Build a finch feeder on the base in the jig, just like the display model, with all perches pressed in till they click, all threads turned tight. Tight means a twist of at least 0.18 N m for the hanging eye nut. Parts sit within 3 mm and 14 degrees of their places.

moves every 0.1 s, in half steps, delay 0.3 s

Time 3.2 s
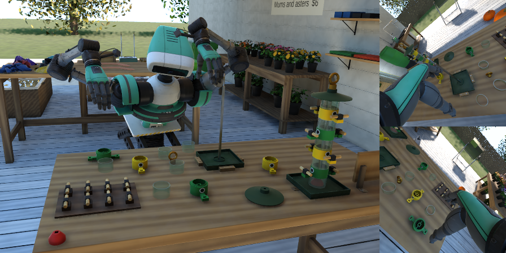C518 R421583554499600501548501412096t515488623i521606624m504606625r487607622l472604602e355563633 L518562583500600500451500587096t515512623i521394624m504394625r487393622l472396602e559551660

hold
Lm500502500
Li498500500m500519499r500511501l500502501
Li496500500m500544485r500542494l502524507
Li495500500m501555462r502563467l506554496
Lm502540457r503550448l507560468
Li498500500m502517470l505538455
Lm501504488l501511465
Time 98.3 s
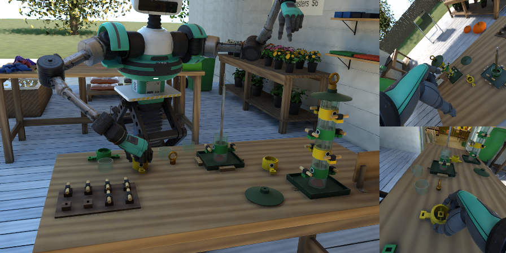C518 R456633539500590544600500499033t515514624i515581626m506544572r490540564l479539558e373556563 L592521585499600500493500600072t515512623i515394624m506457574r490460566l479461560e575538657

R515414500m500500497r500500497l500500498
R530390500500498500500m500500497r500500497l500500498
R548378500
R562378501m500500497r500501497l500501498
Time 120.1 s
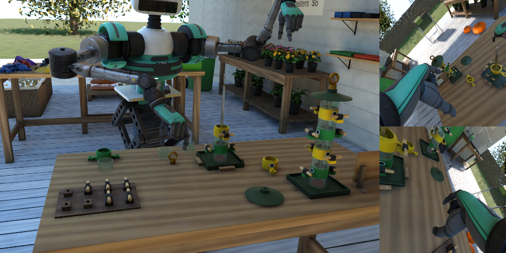C518 R484609510493599488585500447046t515505624i515588625m507543574r490540566l478539559e387547553 L592521585499600500493500600072t515512623i515394624m506457574r490460566l479461560e575538657

R407538412493556510500e501506502
R407536412493552510500e510506498
R409532413495544509500
R417524421497538508500
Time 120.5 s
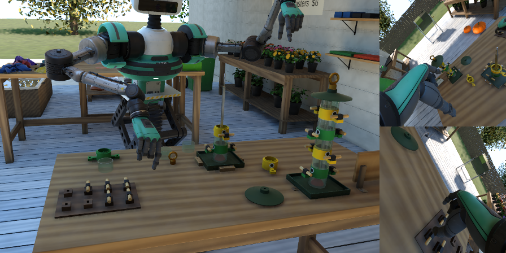C518 R464617492481597487556500417046t515505624i515588625m507543574r490540566l478539559e384549555 L592521585499600500493500600072t515512623i515394624m506457574r490460566l479461560e575538658

R436516439499528507500
R457510458498520505500
R480504478
hold
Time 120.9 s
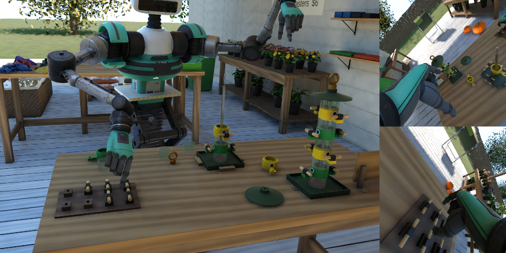C518 R446622476473596492531500405046t515505624i515588625m507543574r490540566l478539559e387551554 L592521585499600500493500600072t515512623i515394624m506457574r490460566l479461560e575538658

hold
hold
hold
hold
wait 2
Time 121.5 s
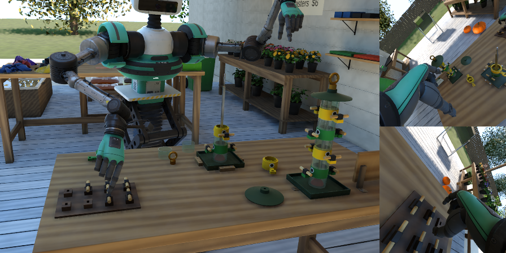C518 R443623473471595492527500404046t515505624i515588625m507543574r490540566l478539559e388551554 L592521585499600500493500600072t515512623i515394624m506457574r490460566l479461560e575538658

R500524500500502500500
R499546498
R497552499
R499540498t501503500i500496500
R500522500t501505500i500494500
Rt500505500i500494500
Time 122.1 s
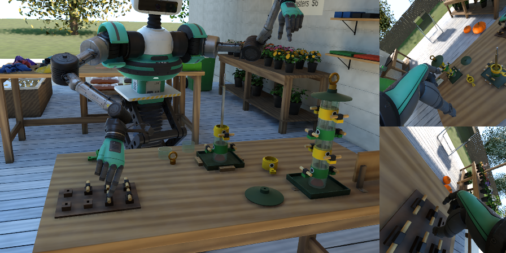C518 R443629473471595492526500403046t515505624i515588625m507543574r490540566l478539559e390554554 L592521585499600500493500600072t515512623i515394624m506457574r490460566l479461560e575538658

Rt500505500i500494500
Rt500502500i500498500
Rt500506500i500494500m500500498r500500499l501500499
R500498500t500508500i500493500m500500497r500500497l501500497
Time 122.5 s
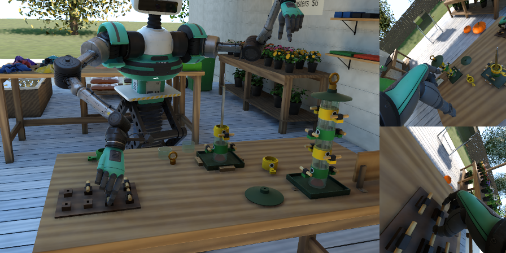C518 R443633473471595492526500403040t515509624i515584625m507543574r490540566l478539559e391555554 L592521585499600500493500600072t515512623i515394624m506457574r490460566l479461560e575538658

R500492500i500492500m500500497
R500484500t501508500m500500497r500500497
R501472502500498500500m500500497r500500497l500500498e490482498
R502460505500496500500m500500497l500501498
R513452520500488500500m500500497r500500497l500501498
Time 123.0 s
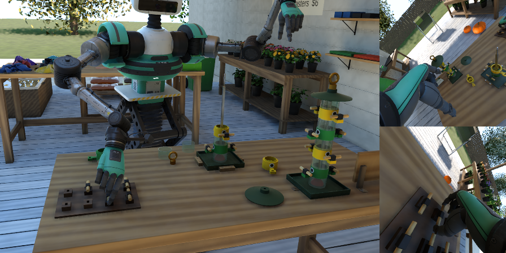C518 R443632473471595492526500404039t515510624i515582625m507544571r490540563l479539556e391555554 L592521585499600500493500600072t515512623i515394624m506457574r490460566l479461560e575538658

R530450544500480500500
R545458572500470500500m500500497r500501498l500501498
R556464593500464500500
R564472605500460500500
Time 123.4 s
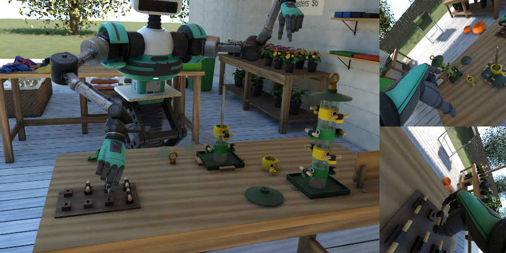C518 R445624476472595490532500405039t515510624i515582625m507544567r490540560l479540554e386551554 L592521585499600500493500600072t515512623i515394624m506457574r490460566l479461560e575538657

R566474609502458499500t500508500m500501499r499501499e477484508
R566476611503456501500
R565476611503454501500
R565476611501454502500
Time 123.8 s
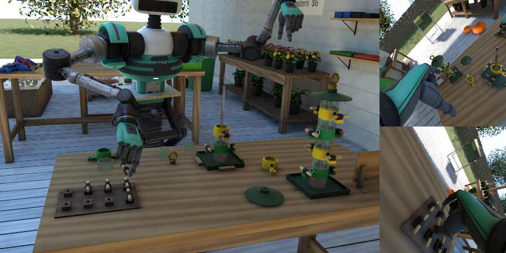C518 R457617494476595483555499417039t515510624i515582625m507544565r490541558l478541552e380548557 L592521585499600500493500600072t515512623i515394624m506457574r490460566l479461560e575538657

R564474610500454500500
R566472609502454499500
R565472607502454499500
R567470606502456499500e527494486
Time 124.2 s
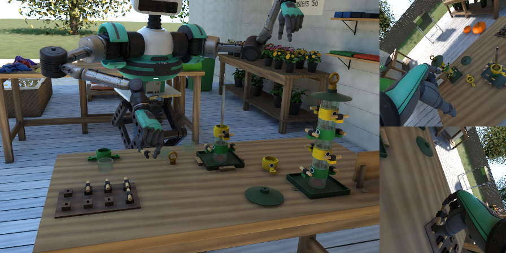C518 R471611517481595476579500438039t515510625i515582625m507545564r490542558l478541552e378547557 L592521585499600500493500600072t515512623i515394624m506457574r490460566l479461560e575538657

R568470605500456500500e538494481
R569470603500458500500e548494479
R571472602503460501500
R578472597503462501500
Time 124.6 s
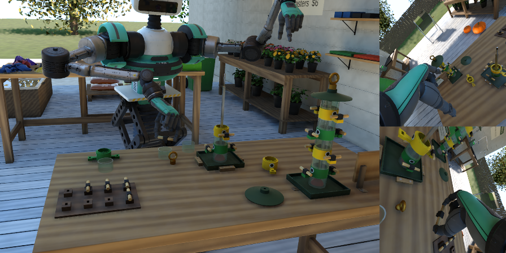C518 R485605539490596472594500466039t515510625i515582625m507545564r490542558l478541552e384546554 L592521585499600500493500600072t515512623i515394624m506457574r490460566l479461560e575538657

R583474594500462500500
R590478585500464500500
R597482575500466500500e604498489
R599496555502470499500e599498496
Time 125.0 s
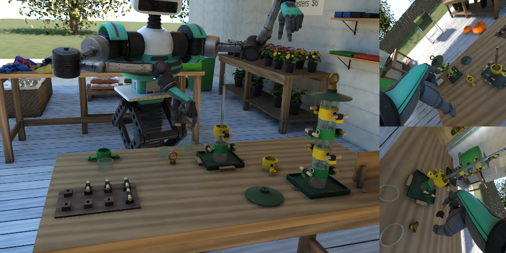C518 R501600559498596471600500495039t515510625i515582625m507545564r490542558l478541552e399547550 L592521585499600500493500600072t515512623i515394624m506457574r490460566l479461560e575538657

R595510532501474497500t499508499i501492499e587504503
R571522508501480497500
R545526493499486498500
R519518489499492498500
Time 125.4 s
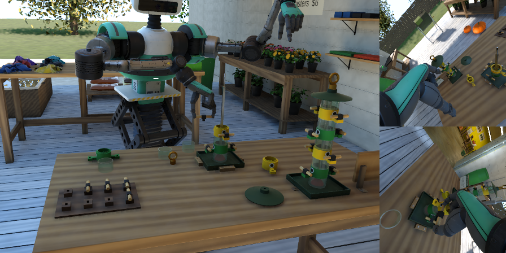C518 R521598573505596471598501518039t515510625i515582625m507545564r490542558l478541552e419547549 L592521585499600500493500600072t515512623i515394624m506457574r490460566l479461560e575538657

R505506496
hold
hold
hold
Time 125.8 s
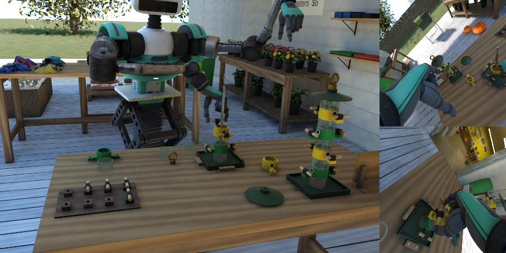C518 R530602572508595471596500527039t514510624i515582625m507545564r490542558l478541552e424548550 L592521585499600500493500600072t515512623i515394624m506457574r490460566l479461560e575538657

hold
hold
R498502501500502500500t502508500
R499506503500504500500
R499510503501506502500
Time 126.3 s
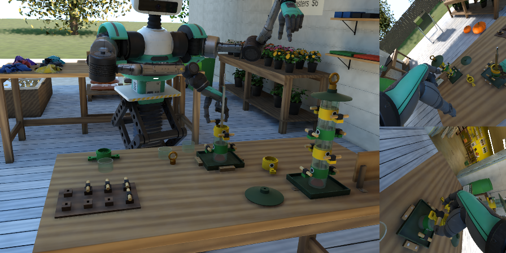C518 R530602572508595471596500527039t514510624i515582625m507545564r490542558l478541552e424548550 L592521585499600500493500600072t515512623i515394624m506457574r490460566l479461560e575538657

R500510504501506502500
R499510503500504500500
R499510503
R500510500
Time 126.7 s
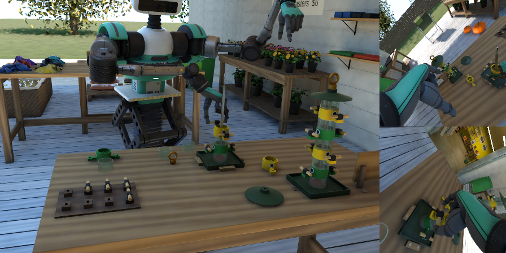C518 R529603573506596471597501523039t515510624i515582625m507545564r490542558l478541552e424549550 L592521585499600500493500600072t515512623i515394624m506457574r490460566l479461560e575538657

R500510500
R500510500
R500508500
R500506500
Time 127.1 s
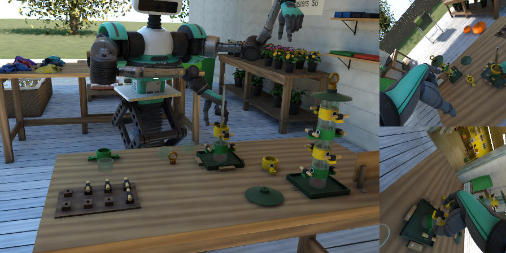C518 R529606573507596471597500523039t515510624i515582625m507545564r490542558l478541552e424551550 L592521585499600500493500600072t515512623i515394624m506457574r490460566l479461560e575538657

R499502503
hold
hold
Rt500506500i501494500
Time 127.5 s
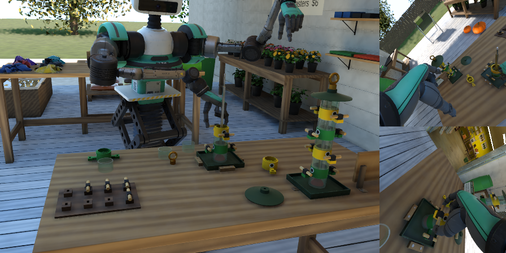C518 R529607573507596471597500523039t515510624i515582625m507545564r490542558l478541552e424551550 L592521585499600500493500600072t515512623i515394624m506457574r490460566l479461560e575538657

Rt500502500i500498500
Rt500499500i500501500
Rt501499500i500501500
Rt501498500i500502500
